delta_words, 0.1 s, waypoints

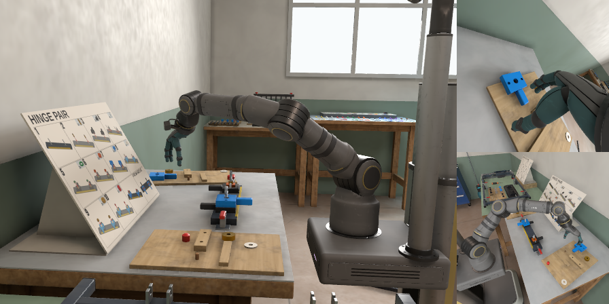R -168 251 1310, 0 100 0, -51 0 86, 68, tips 13 -1 104, 20 80 105, 6 80 105. Base. Camera 327, 0 17 99, 100 -2 0

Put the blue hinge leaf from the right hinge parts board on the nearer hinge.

R left 20 down 32 away 36 cw 22 open 1t500499500i500500500m500502500 B500500500
